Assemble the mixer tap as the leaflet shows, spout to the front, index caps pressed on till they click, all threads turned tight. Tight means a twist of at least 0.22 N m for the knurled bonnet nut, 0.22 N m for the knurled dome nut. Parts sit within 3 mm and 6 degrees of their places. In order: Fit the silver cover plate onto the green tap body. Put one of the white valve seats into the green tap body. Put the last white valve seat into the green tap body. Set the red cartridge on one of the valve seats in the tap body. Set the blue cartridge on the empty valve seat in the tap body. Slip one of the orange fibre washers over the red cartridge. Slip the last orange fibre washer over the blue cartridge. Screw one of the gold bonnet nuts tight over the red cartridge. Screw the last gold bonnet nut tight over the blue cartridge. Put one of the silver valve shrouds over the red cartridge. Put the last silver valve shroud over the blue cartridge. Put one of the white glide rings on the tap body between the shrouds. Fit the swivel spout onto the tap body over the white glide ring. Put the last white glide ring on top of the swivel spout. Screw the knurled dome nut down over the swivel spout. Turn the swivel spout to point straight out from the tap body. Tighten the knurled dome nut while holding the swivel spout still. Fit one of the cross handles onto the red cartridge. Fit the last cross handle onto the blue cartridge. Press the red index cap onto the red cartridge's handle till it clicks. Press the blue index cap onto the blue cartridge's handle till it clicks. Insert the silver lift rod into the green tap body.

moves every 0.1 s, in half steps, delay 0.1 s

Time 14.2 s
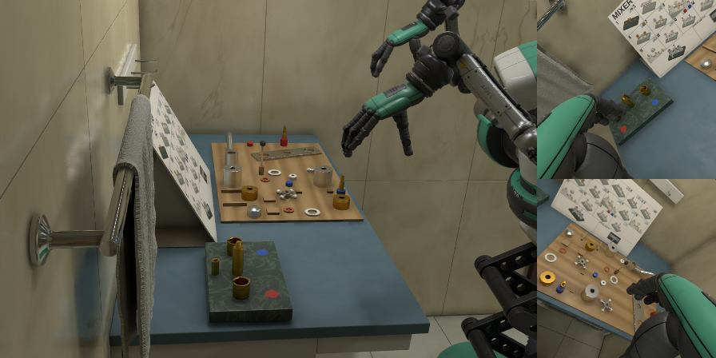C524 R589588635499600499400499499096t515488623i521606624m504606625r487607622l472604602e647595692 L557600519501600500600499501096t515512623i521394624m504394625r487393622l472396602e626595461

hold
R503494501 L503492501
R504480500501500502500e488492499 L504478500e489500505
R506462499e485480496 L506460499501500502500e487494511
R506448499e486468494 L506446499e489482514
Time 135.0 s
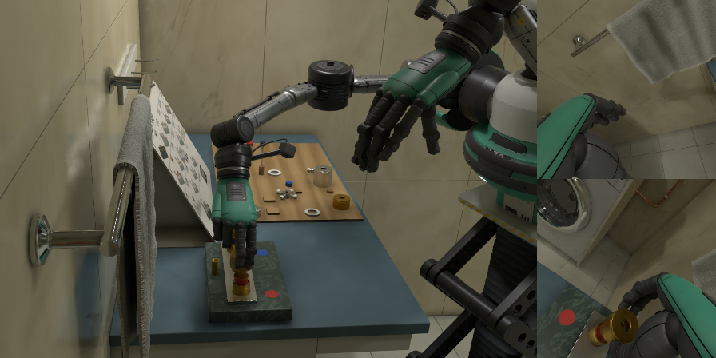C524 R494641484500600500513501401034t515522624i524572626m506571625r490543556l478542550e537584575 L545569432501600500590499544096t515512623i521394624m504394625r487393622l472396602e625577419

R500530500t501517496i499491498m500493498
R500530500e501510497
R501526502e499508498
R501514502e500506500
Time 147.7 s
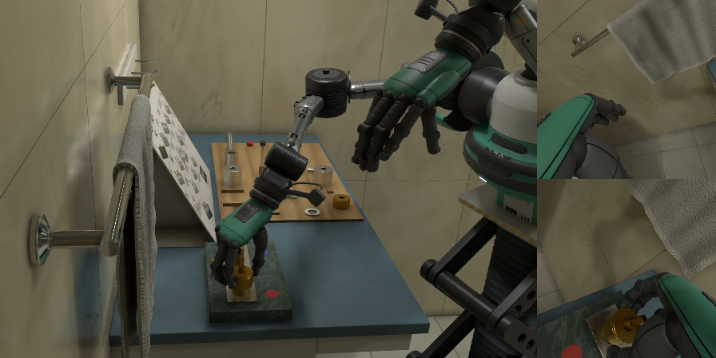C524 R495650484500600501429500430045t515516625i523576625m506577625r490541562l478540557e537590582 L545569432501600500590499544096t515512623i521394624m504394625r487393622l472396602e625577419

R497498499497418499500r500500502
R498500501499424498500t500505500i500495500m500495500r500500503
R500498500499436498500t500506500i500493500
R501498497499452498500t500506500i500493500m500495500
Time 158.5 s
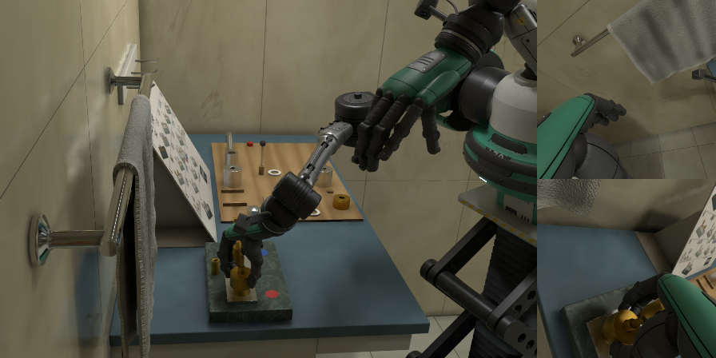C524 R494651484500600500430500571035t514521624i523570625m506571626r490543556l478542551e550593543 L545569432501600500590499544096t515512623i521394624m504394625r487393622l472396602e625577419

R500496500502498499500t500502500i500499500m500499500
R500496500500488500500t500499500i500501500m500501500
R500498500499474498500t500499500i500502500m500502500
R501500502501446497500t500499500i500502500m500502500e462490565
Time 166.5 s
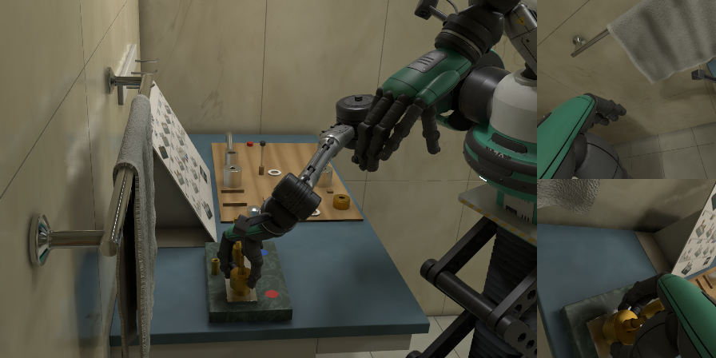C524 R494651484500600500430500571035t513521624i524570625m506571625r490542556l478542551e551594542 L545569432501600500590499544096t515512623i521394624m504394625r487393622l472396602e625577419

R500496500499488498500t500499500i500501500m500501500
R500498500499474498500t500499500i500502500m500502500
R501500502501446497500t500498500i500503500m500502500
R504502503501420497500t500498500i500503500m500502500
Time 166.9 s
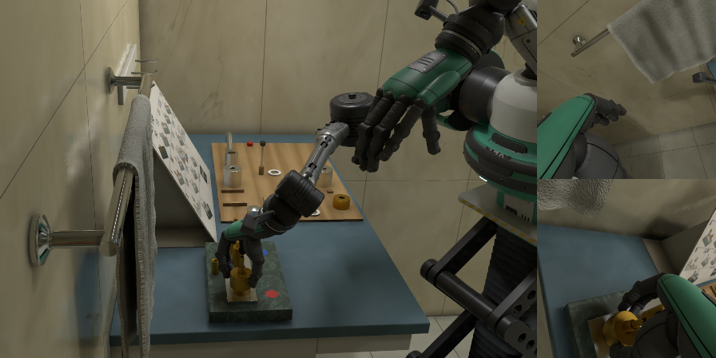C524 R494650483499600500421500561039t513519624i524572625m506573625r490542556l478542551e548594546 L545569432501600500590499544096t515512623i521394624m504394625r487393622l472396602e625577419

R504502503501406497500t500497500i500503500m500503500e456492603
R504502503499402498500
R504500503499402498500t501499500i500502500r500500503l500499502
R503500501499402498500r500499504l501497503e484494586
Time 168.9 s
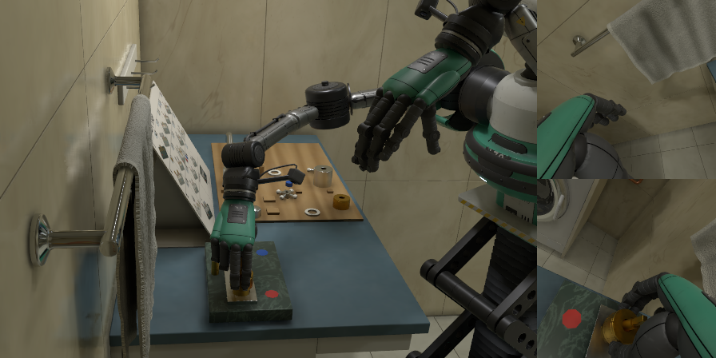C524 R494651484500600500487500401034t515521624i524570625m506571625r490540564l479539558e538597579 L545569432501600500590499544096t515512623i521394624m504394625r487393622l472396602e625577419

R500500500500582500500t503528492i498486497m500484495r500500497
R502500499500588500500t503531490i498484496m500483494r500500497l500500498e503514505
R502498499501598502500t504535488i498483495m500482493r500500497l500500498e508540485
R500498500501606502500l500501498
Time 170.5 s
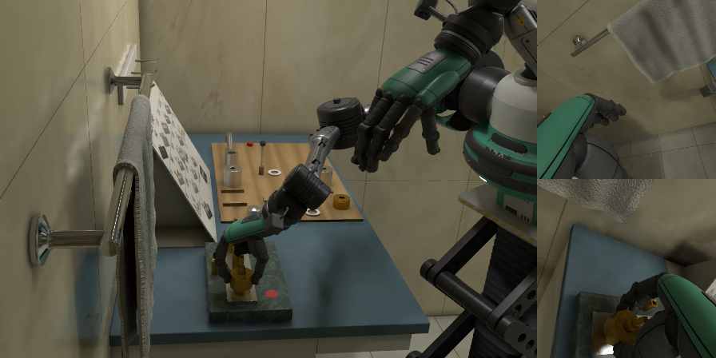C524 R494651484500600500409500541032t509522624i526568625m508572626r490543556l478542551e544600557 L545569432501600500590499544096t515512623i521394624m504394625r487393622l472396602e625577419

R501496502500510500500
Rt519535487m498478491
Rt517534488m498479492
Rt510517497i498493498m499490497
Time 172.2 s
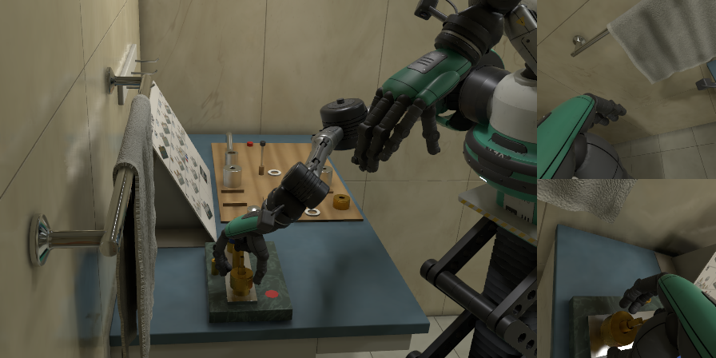C524 R494648484500600500412500547050t514514624i524579625m507579625r490541563l479539558e545598553 L545569432501600500590499544096t515512623i521394624m504394625r487393622l472396602e625577419

R520438537500478500500r500500502e469478568
R529460555501454497500e467492607
R537480571501438497500e474502635
R544492583501434497500e487504648
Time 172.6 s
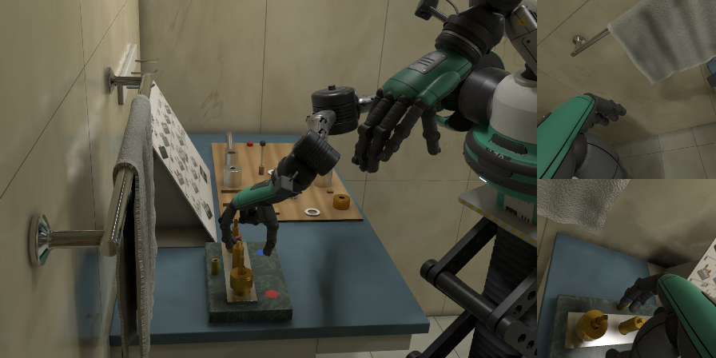C524 R498637491499600500405500532055t515511624i524582625m507582625r490541565l479539559e540595567 L545569432501600500590499544096t515512623i521394624m504394625r487393622l472396602e625577419

R549500587501432497500e500502653
R550502589501432497500r500499501e516496652
R550502589501432497500
R550500589499432498500
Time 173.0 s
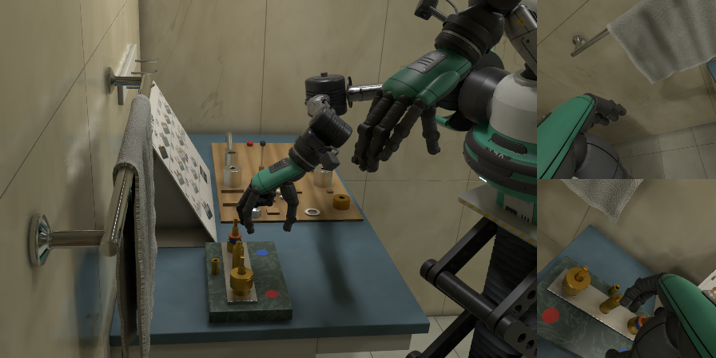C524 R507636508499600500401499485055t515511624i524582625m507582625r490540566l479539559e539595598 L545569432501600500590499544096t515512623i521394624m504394625r487393622l472396602e625577419

R550500589499432498500
R549500587501432497500
R548500586501432497500
R549502587500432496500
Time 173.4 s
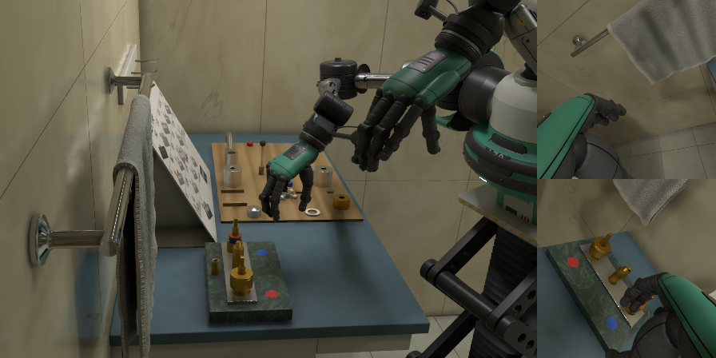C524 R517635526499600500420499441055t515511624i524582625m507582625r490540566l479539559e551591626 L545569432501600500590499544096t515512623i521394624m504394625r487393622l472396602e625577419

R547500588498434496500
R547498588498434496500
R546498587499432498500
R546500587499432498500
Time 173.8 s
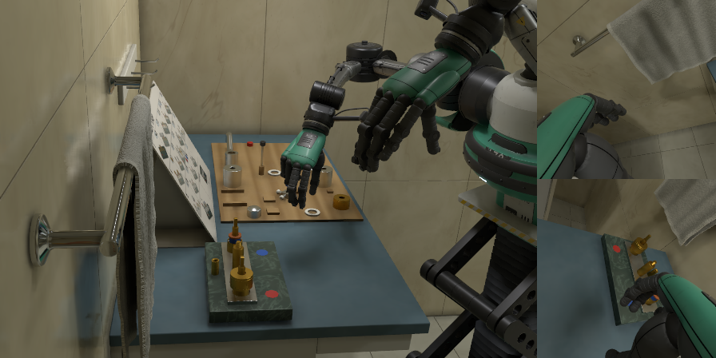C524 R527636544500600501456501410055t515511624i524582625m507582625r490540566l479539559e570583644 L545569432501600500590499544096t515512623i521394624m504394625r487393622l472396602e625577419

R544500587499434498500
R544498587498434496500e558484523
R546498587498432496500
R546498587498432496500
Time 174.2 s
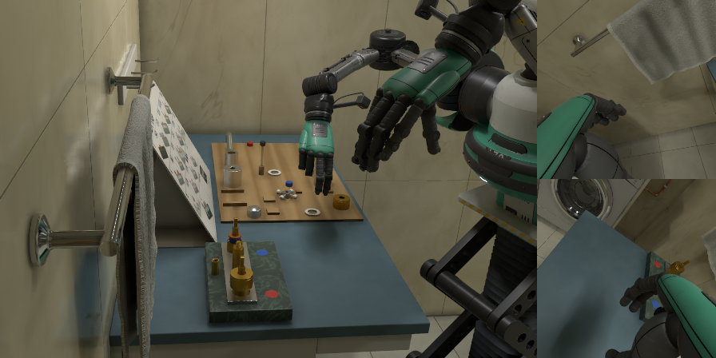C524 R537636562499600501502501400055t515511624i524582625m507582625r490540566l479539559e585577652 L545569432501600500590499544096t515512623i521394624m504394625r487393622l472396602e625577419

R544500587499432498500
R544502587499432498500
R542508582501432497500
R539518572501432497500
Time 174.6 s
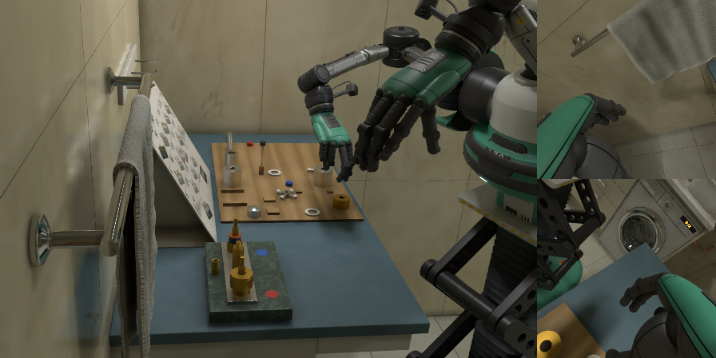C524 R546636580499600499549500413055t515511624i524582625m507582625r490540566l479539559e593575654 L545569432501600500590499544096t515512623i521394624m504394625r487393622l472396602e625577419

R530538559501448497500
R522558545502472499500
R516562528502490499500
R508552512
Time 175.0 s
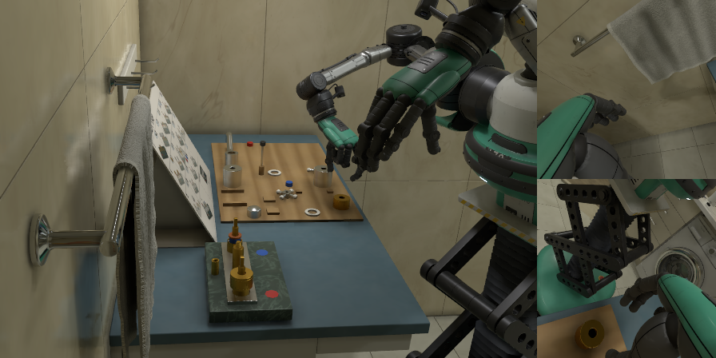C524 R553643593500600499576500436055t515511624i524582625m507582625r490540566l479539559e595574655 L545569432501600500590499544096t515512623i521394624m504394625r487393622l472396602e625577419

R502532504
R500514500
R500502500
hold
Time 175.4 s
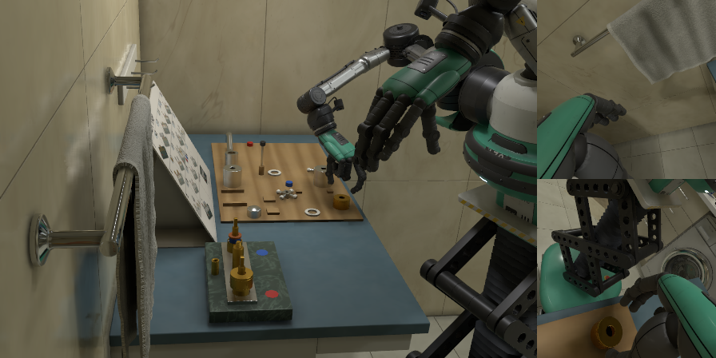C524 R554651594500600500577500436055t515511624i524582625m507582625r490540566l479539559e594574654 L545569432501600500590499544096t515512623i521394624m504394625r487393622l472396602e625577419

hold
R500508500
R500524500
R500534500
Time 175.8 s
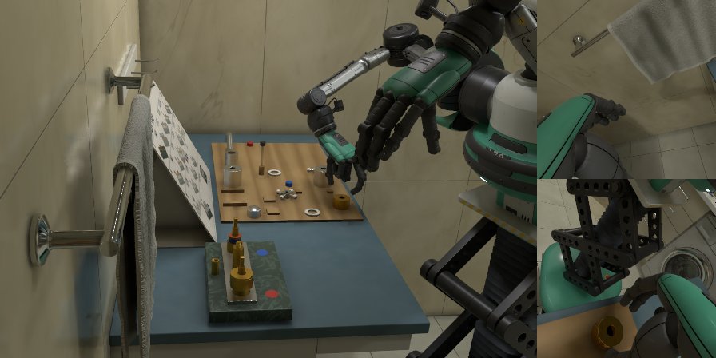C524 R554652594500600500577500436055t515511624i524582625m507582625r490540566l479539559e594574654 L545569432501600500590499544096t515512623i521394624m504394625r487393622l472396602e625577419

R499536498500498500500
R499532498
R500530500
R501520502
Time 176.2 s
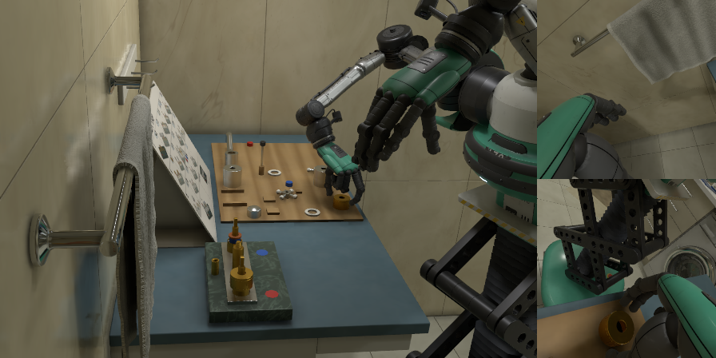C524 R553659594500600500578500437055t515511624i524582625m507582625r490540566l479539559e590576653 L545569432501600500590499544096t515512623i521394624m504394625r487393622l472396602e625577419

hold
hold
Rt500501500i500499500
Rt500507500i500494500m500494500
Rt500512500i500488500m500489500
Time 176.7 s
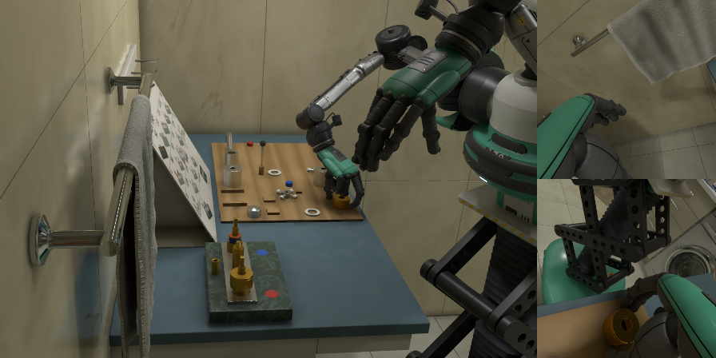C524 R554661594500600500578500437055t515512624i524581625m507582625r490540566l479539559e589576653 L545569432501600500590499544096t515512623i521394624m504394625r487393622l472396602e625577419

Rt500511500m500489500
Rt500505500i499498500m499498500r500500499
R500500500t501512498i499496499m499496499r500500497l500500498
Rt502520495i498491498m499492497
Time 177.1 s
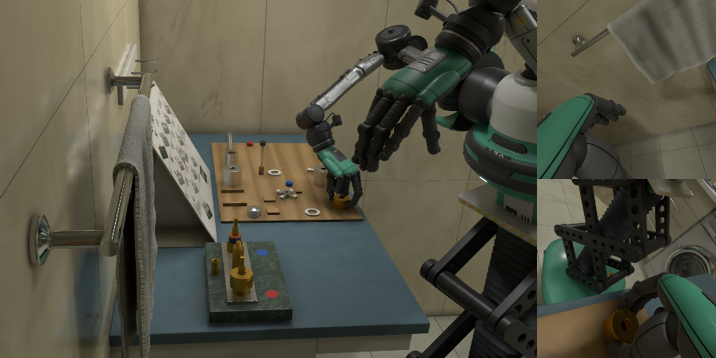C524 R554661594500600500578500437037t515521624i524573625m506573625r490540566l479539559e590576653 L545569432501600500590499544096t515512623i521394624m504394625r487393622l472396602e625577419

Rt501520495i499490498m500491497r500500497l501500497
Rt501521494i499487497m500488496r500500497
Rr500500497l501501498
Rr500500497l500501498
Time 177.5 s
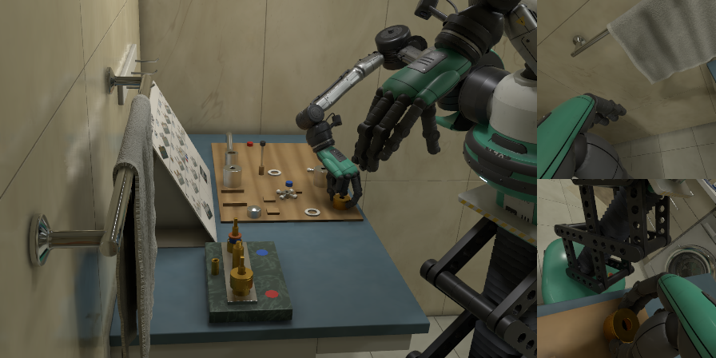C524 R553661594500600500578500437034t515523624i524572625m506573625r490540562l479539556e589576653 L545569432501600500590499544096t515512623i521394624m504394625r487393622l472396602e625577419

Rm500489497r500500497l500500498
R500492500l500500498
R500478500r500501498l500501498e513504505
R500458500
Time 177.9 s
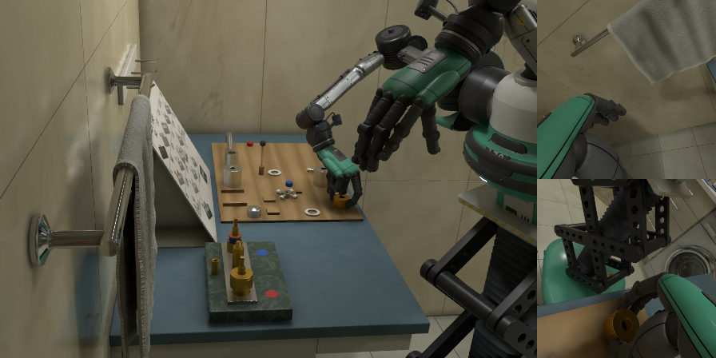C524 R553660594500600500578500437034t515523624i524571625m506572625r491540559l479540553e590576653 L545569432501600500590499544096t515512623i521394624m504394625r487393622l472396602e625577419

R500438500
R495422494r499501499l500501498
R489416486
R470428466
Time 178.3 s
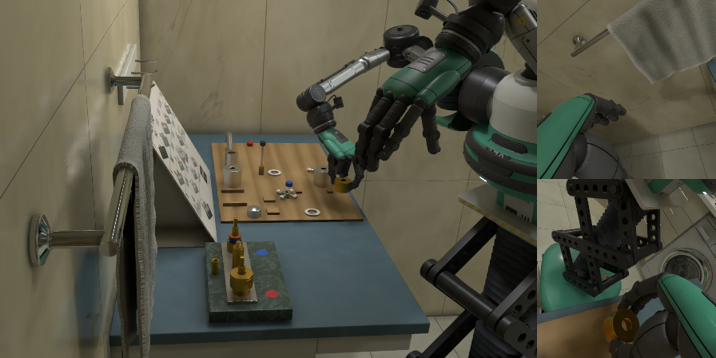C524 R553647593499600500578500437034t515523624i524571625m506572625r490541557l478542551e594575654 L545569432501600500590499544096t515512623i521394624m504394625r487393622l472396602e625577419

R451448444r500501499
R434470427500502500500
R429484421
R428490419500502500500
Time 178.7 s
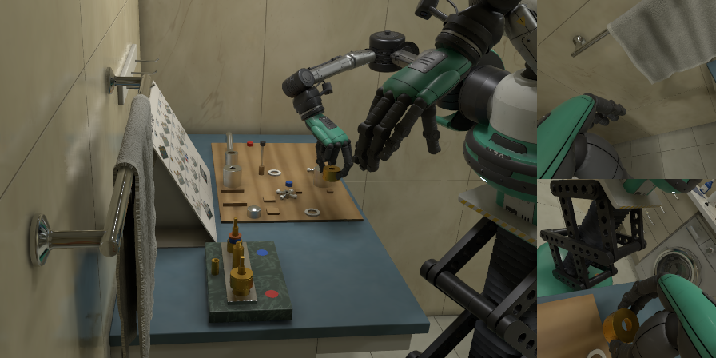C524 R542637581500600500577500436034t515523624i524571625m506572625r490542556l478542551e583579651 L545569432501600500590499544096t515512623i521394624m504394625r487393622l472396602e625577419

R429492417500502500500
R429492417
R429494417
R427494418499502503500e426516425
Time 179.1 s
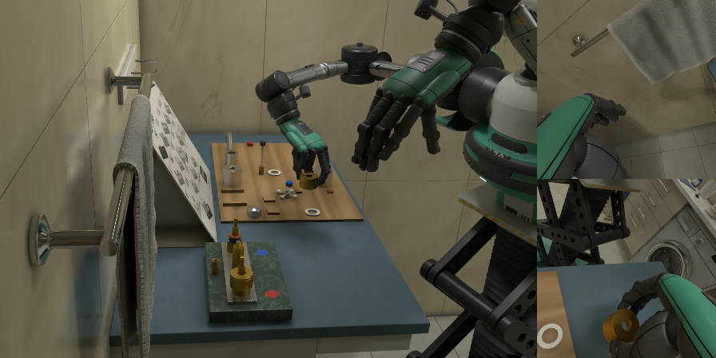C524 R527635564501600500577499436034t515523624i524571625m506572625r490542556l478542551e564585640 L545569432501600500590499544096t515512623i521394624m504394625r487393622l472396602e625577419

R427492418
R427492418
R427494418501502502500
R425492418
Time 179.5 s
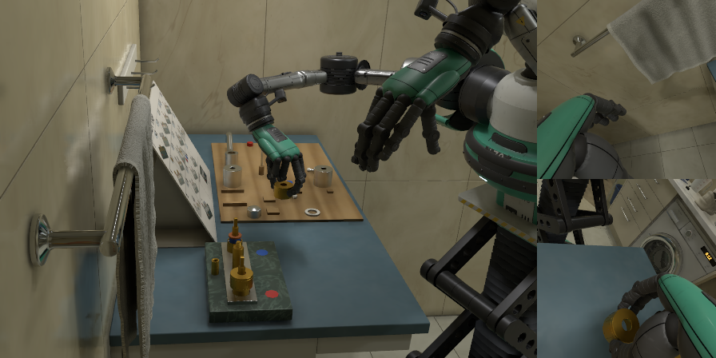C524 R512634547501600500576499435034t515523624i524571625m506572625r490542556l478542551e549589623 L545569432501600500590499544096t515512623i521394624m504394625r487393622l472396602e625577419

R424492417e458494394
R428492419500502504500
R432492424
R446494439
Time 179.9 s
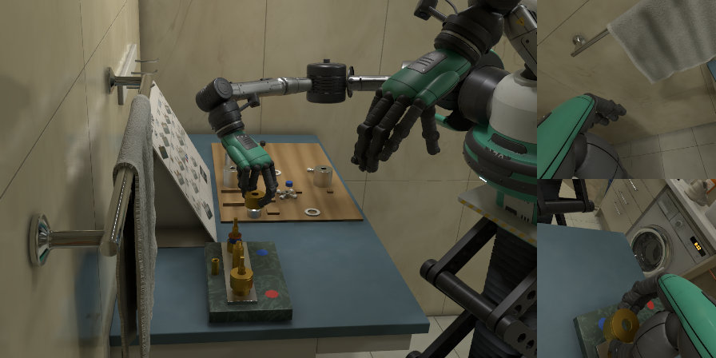C524 R497632530501600500575499434034t515523624i524571625m506572625r490542556l478542551e539589600 L544569432501600500590499544096t515512623i521394624m504394625r487393622l472396602e625577419

R462496458
R476496478
hold
hold
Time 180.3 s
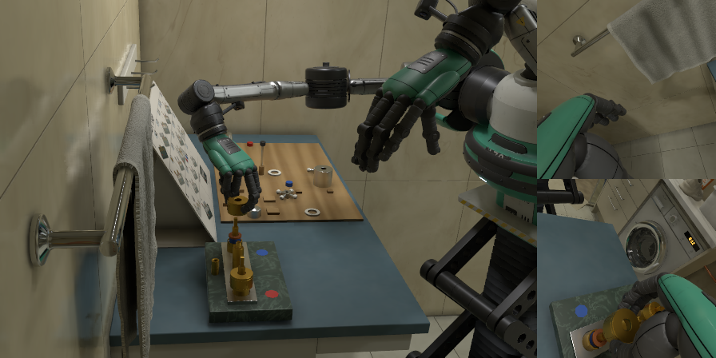C524 R490631522501600500575499434034t515523624i524571625m506572625r490542556l478542551e537587582 L545569432501600500590499544096t515512623i521394624m504394625r487393622l472396602e625577419

hold
R500500500
hold
R500502500
R498510501
